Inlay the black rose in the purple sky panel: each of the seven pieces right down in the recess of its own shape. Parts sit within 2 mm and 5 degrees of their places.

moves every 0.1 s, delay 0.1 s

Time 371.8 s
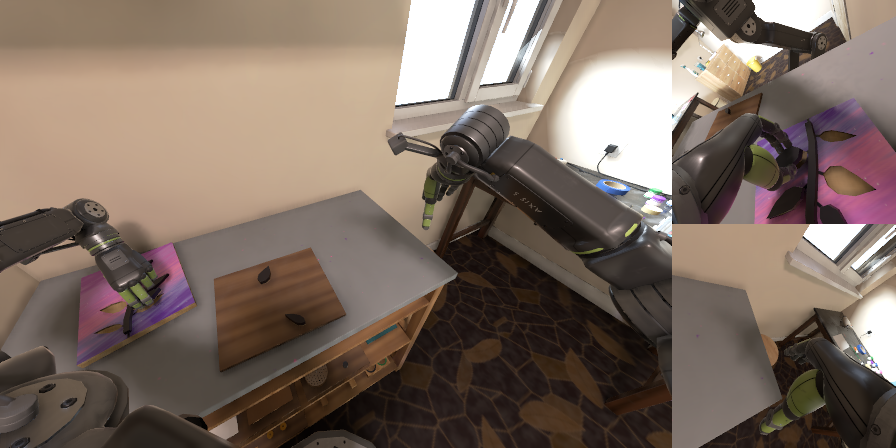C540 R553577354501600499532500595096t515488623i521606624m504606625r487607622l472604602e597558282 L379626326500600500420500560023t515472624i524434625m506435625r490457556l478459551e376556275

L501504498
L501504499
L500504499
L500504499
L501504499
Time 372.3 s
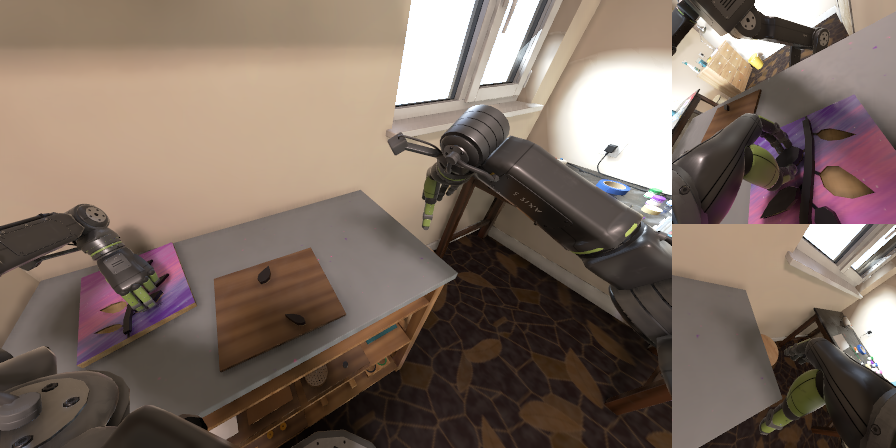C540 R553577354501600499532500595096t515488623i521606624m504606625r487607622l472604602e597558282 L379629326500600500419500559023t515472624i524434625m506435625r490457556l478459551e377557275

L501503499
hold
L501499499t500489497i499505499
hold
hold
hold
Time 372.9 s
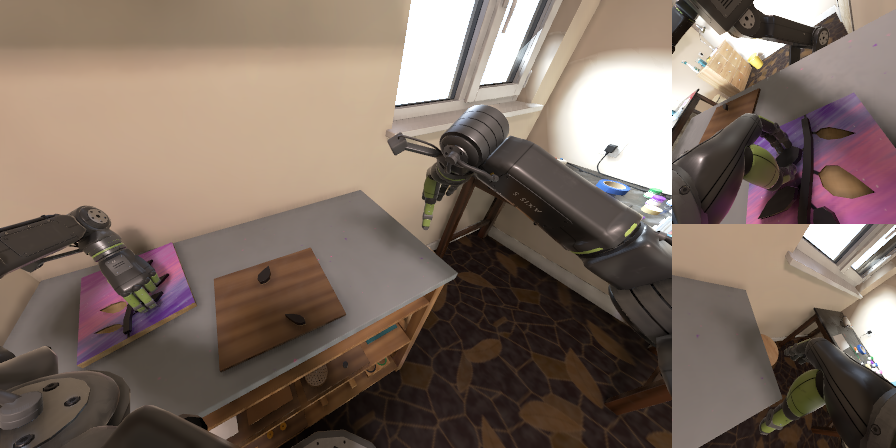C540 R553577354501600499532500595096t515488623i521606624m504606625r487607622l472604602e597558282 L379630326500600501419500559022t515472624i524434625m506434625r490457556l478459551e377557276

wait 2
Lt500494499i500503499m500503499
Lt500499500i500501500m500501500
Lt500502500i500498500m500498500
Lt500504500i500496500m500496500
L500499499t500504500i500496500m500496500
Lt500503500i500498500
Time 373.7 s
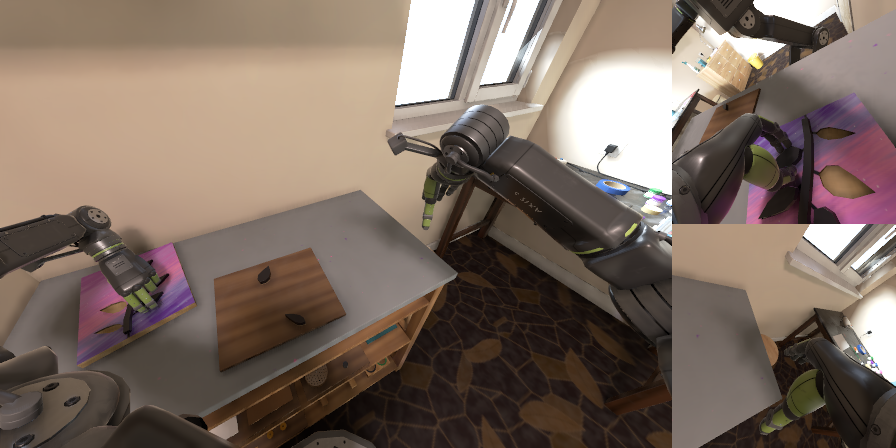C540 R553577354501600499532500595096t515488623i521606624m504606625r487607622l472604602e597558282 L379630326500600501419500559027t515474624i524432625m506432625r490457556l478459551e377557276

hold
Lt500502500
L501496498m500499500
L501490498t500501500
L505484498500502500500r500502502l500501502
L515479498500505500500r500502506l500501503
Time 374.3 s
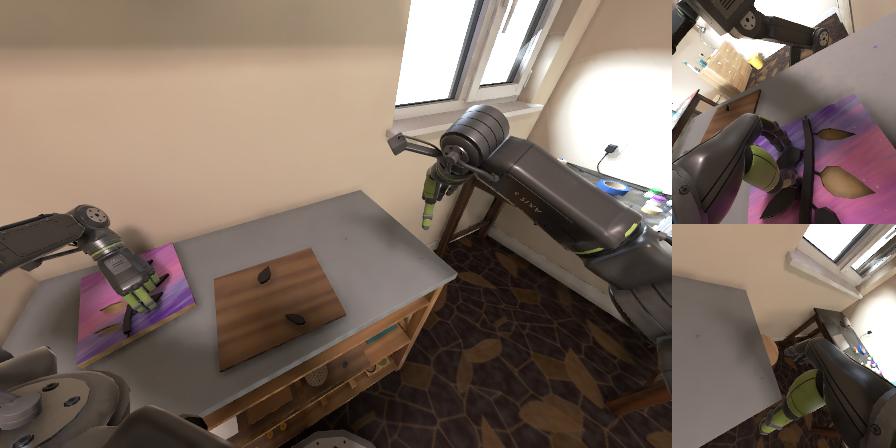C540 R553577354501600499532500595096t515488623i521606624m504606625r487607622l472604602e597558282 L379628326500600501419500559033t515477624i524430625m506429625r490457556l478459551e377557275

L529480496500509500500t500499500m500501500r500502507l501502506
L544484494500514500500
L553490494500517500500
L556495494500518499500r500500502l500500502
L556497494500519499500r500500502l500500502
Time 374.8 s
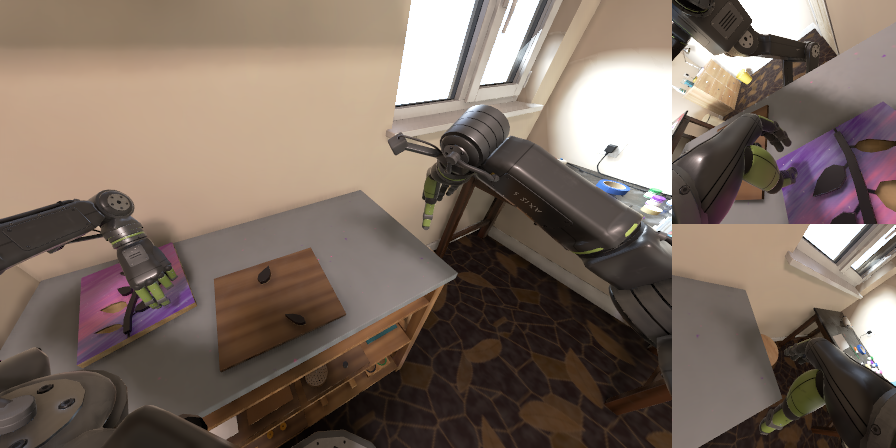C540 R553577354501600499532500595096t515488623i521606624m504606625r487607622l472604602e597558282 L400620324500600501436499577031t515476624i524430625m506430625r490460563l479461557e376556275

L557498493500519499500r500500502
L556499493500519500500
L556499493499519500500
L557498493499518499500
L556499493500518499500e524516535
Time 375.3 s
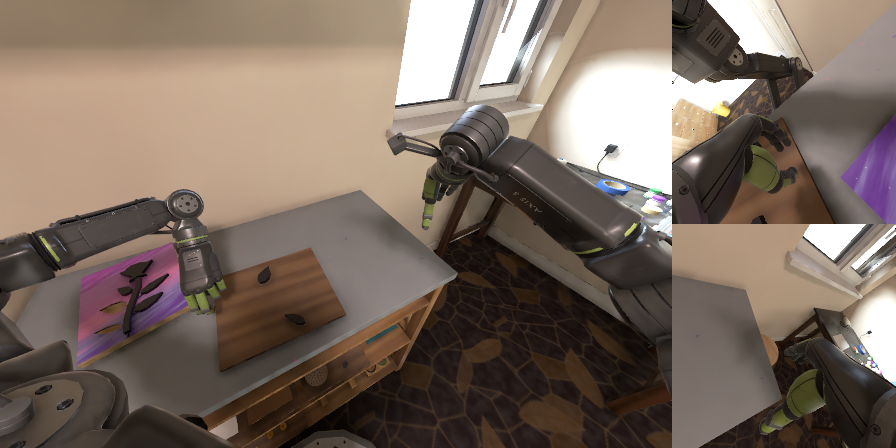C540 R553577354501600499532500595096t515488623i521606624m504606625r487607622l472604602e597558282 L428620321500600501464499593031t515476624i524430625m506430625r490460566l479461559e381562286

L556499494500519500500e529513538
L556499493500519500500e535515539
L556500493500518500500e541517538
L556502493500518500500e546516536
L551505494500517499500e546512531
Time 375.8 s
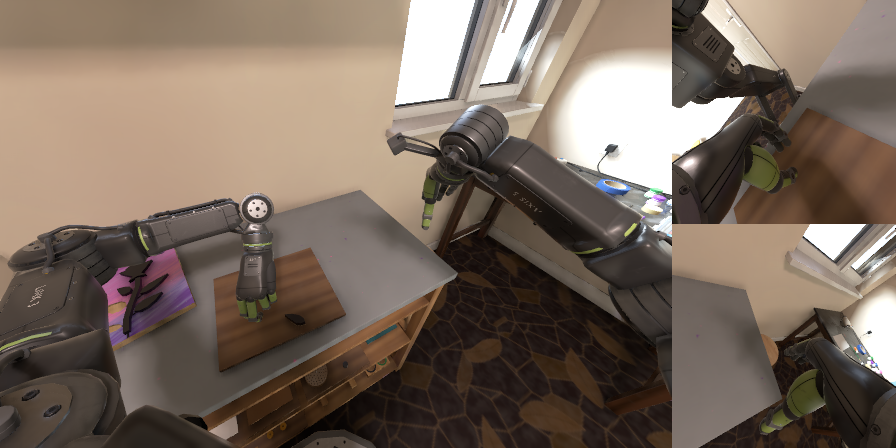C540 R553577354501600499532500595096t515488623i521606624m504606625r487607622l472604602e597558282 L458620319500600501499499600031t515476624i524430625m506430625r490460566l479461559e398571307

L541508495500514499500e539503524
L528509496501509500500e529501516
L514509497501505500500e515503507
L504507498
L501503499
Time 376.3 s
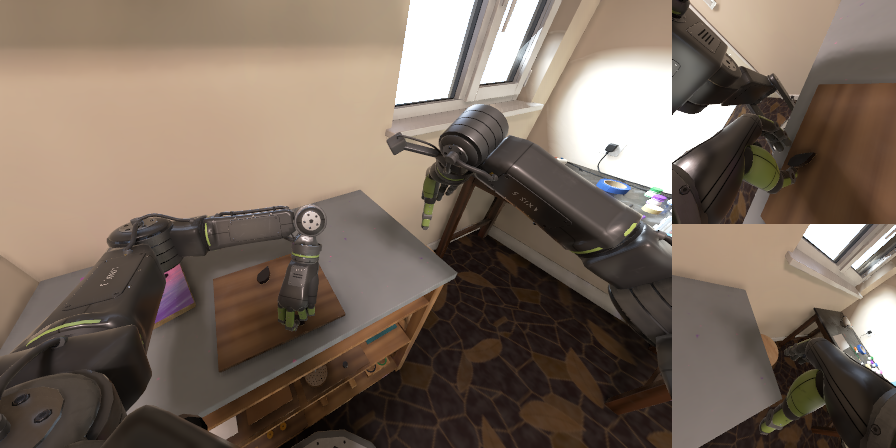C540 R553577354501600499532500595096t515488623i521606624m504606625r487607622l472604602e596558282 L477624317500600501521499598031t515476624i524430625m506430625r490460566l479461559e416574318

hold
hold
L500504499
L500509499
L500511499499500500500
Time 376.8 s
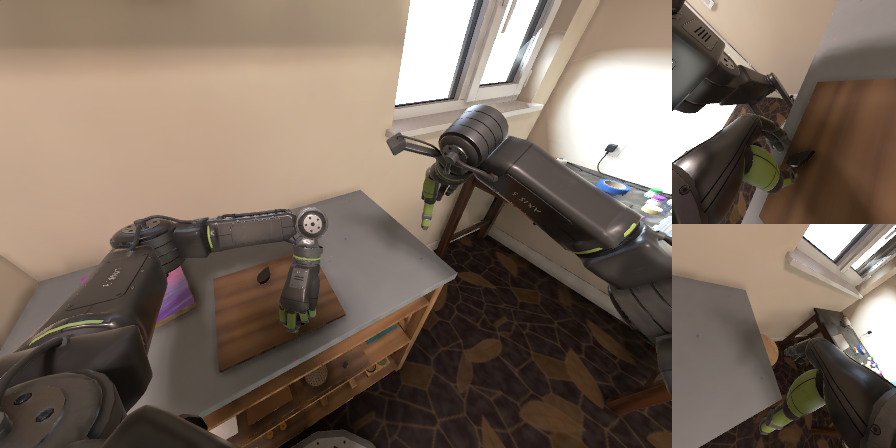C540 R553577354501600499532500595096t515488623i521606624m504606625r487607622l472604602e596558282 L478626317500600501521499598031t515476624i524430625m506430625r490460566l479461559e417575318

L500510499t500495500i500506500m500506500
L500507499t500489500i500512500m500512500
L501503499t500489500i500512500m500511500
Lt500497499i499502499m500502499
L500500499t501493498i499502499m500502498r500500499l500500499
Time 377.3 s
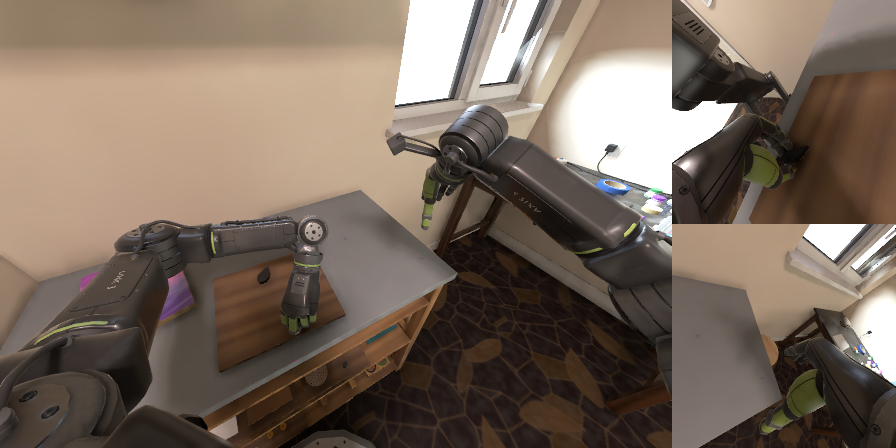C540 R553577354501600499532500595096t515488623i521606624m504606625r487607622l472604602e596558282 L478631317500600500521500598015t515469625i524439626m506439626r490460566l479461559e417577318

L500500499t502487496i499505498m500504497r500500497l501500497
Lt501487496i499507498m500505498
Lt501487496i499508498m500506498r500500497l501499497
Lr500500497
Lr500500497l500500498
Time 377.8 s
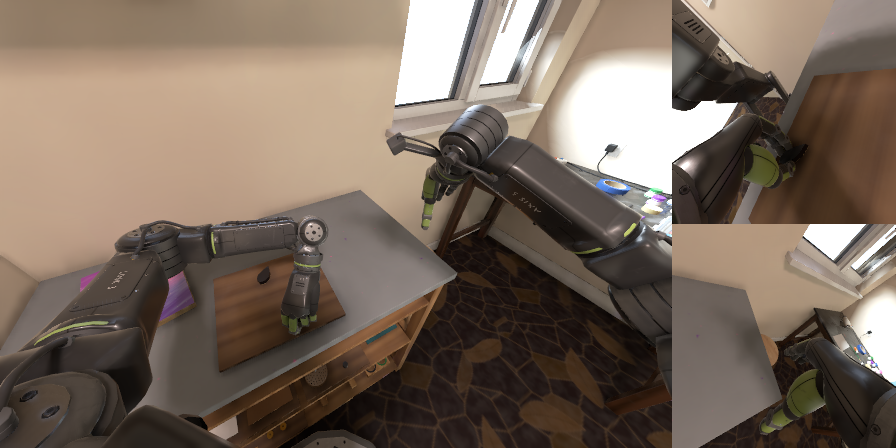C540 R553577354501600499532500595096t515488623i521606624m504606625r487607622l472604602e596558282 L478631317500600500521500598013t515467624i524438625m506439625r490460562l479461556e417577318

Lr500500497l500500498
L500498499
L500493499r500499497l500499498
L499487499
L494480498500499500500
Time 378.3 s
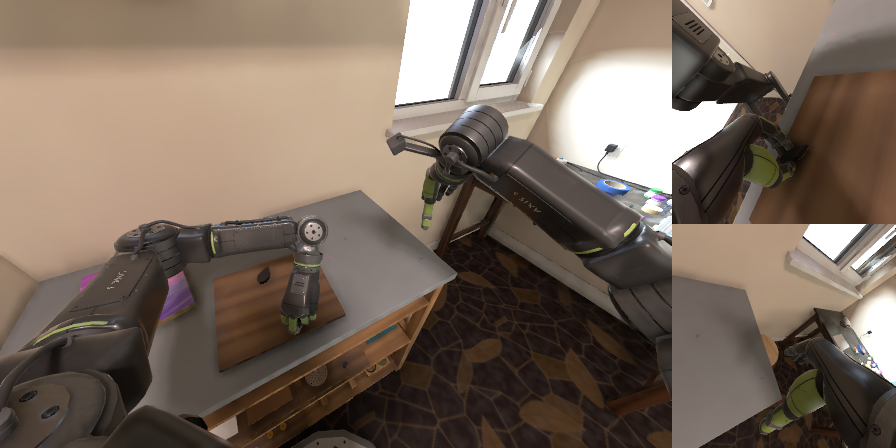C540 R553577354501600499532500595096t515488623i521606624m504606625r487607622l472604602e596558282 L478630317500600500521500598013t515467624i524439626m507440625r491460558l479460553e417577318

L485476498500497500500r499499499l500499499
L468479497500495500500
L453485497500494500500
L446491496500493500500r500498499
L446495496500493500500
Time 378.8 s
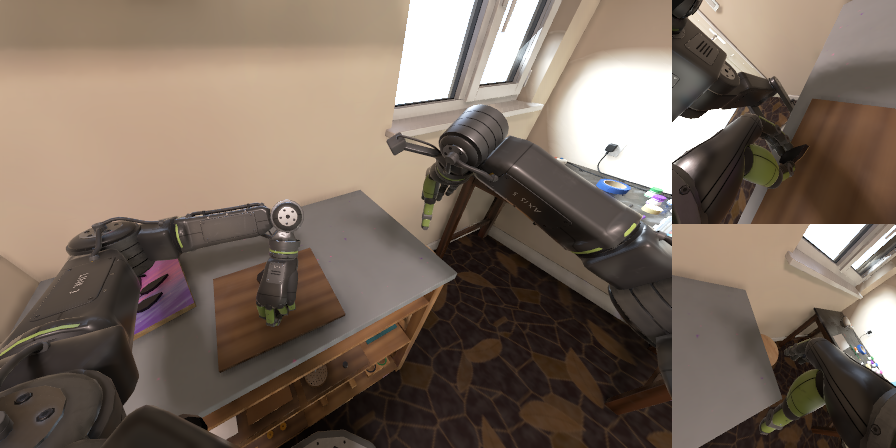C540 R553577354501600499532500595096t515488623i521606624m504606625r487607622l472604602e596558282 L464620316501600500515500599013t515467624i524439626m507440625r490459557l478459551e403571311

L446498496499492500500
L446499496499492501500
L445499496500493501500
L445498496500493500500
L445499496500492500500
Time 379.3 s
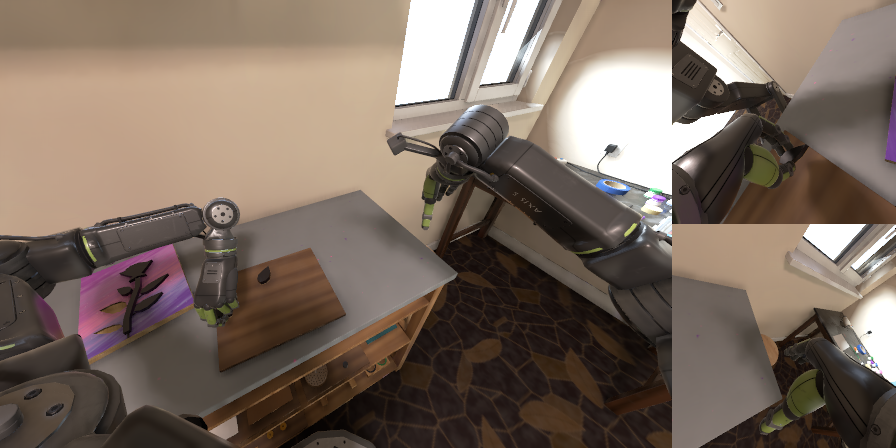C540 R553577354501600499532500595096t515488623i521606624m504606625r487607622l472604602e597558282 L434620314501600500500500600013t515467624i524439626m507440625r490457556l478459551e384563290

L445499496500493501500
L445499496500493501500
L445499497500493501500
L445499496500492501500e492492478
L446499496500492501500e495495482
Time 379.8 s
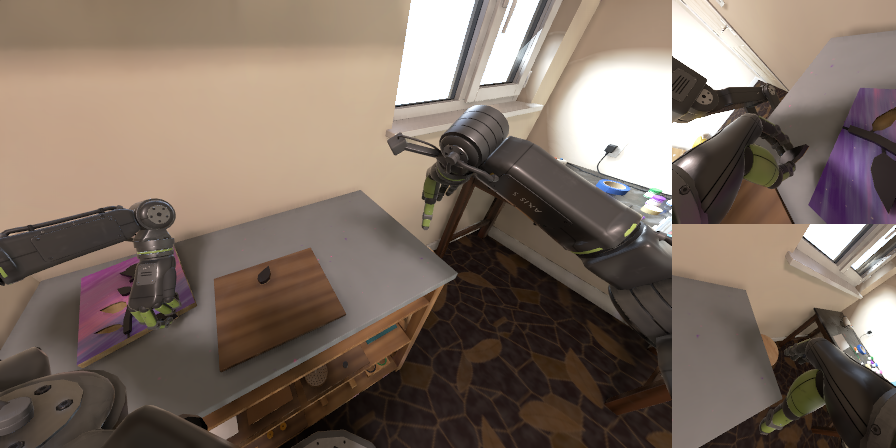C540 R553577354501600499532500595096t515488623i521606624m504606625r487607622l472604602e597558282 L403620312501600500486501599013t515467624i524439626m507440625r490457556l478459551e375555272

L446501497500493501500e497496487
L447503496500493501500
L456506496500494501500
L467509497500496501500
L481509499501498501500
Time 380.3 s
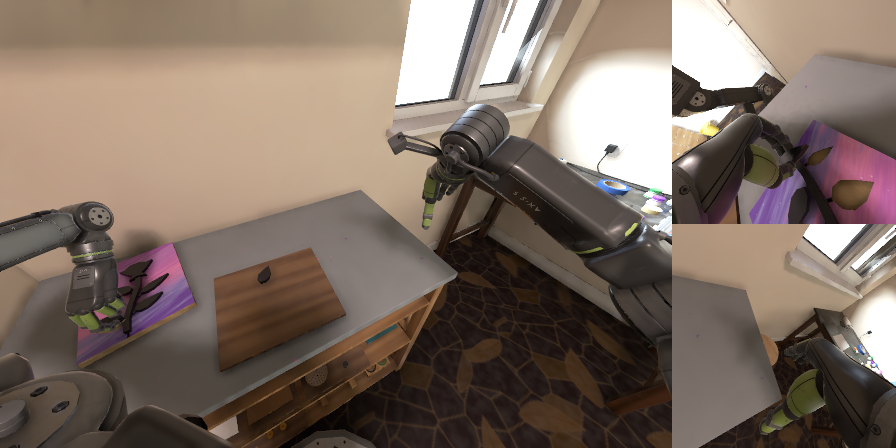C540 R553577354501600499532500595096t515488623i521606624m504606625r487607622l472604602e597558282 L374621310501600499472501596013t515467624i524439626m507440625r490457556l478459551e374552266

L492508499
L499505499
L501503499
hold
hold
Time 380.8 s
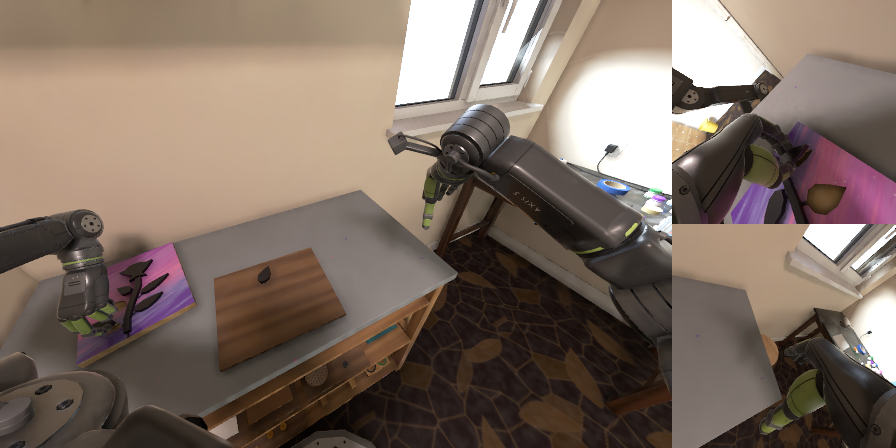C540 R553577354501600499532500595096t515488623i521606624m504606625r487607622l472604602e597558282 L369626310501600500471501596013t515467624i524439626m507440625r490457556l478459551e374553267

hold
L501500499
L501502500499499501500
L501504500
L501504500499500501500
L501504499
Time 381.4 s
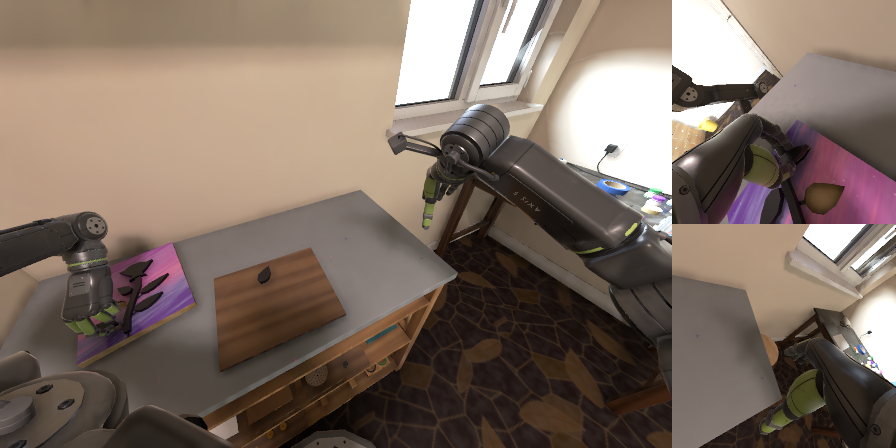C540 R553577354501600499532500595096t515488623i521606624m504606625r487607622l472604602e597558282 L369628311500600499470501595013t515467624i524439626m507440625r490457556l478459551e375553268

L501504498
L501504498
L501503499
hold
L501499499
hold
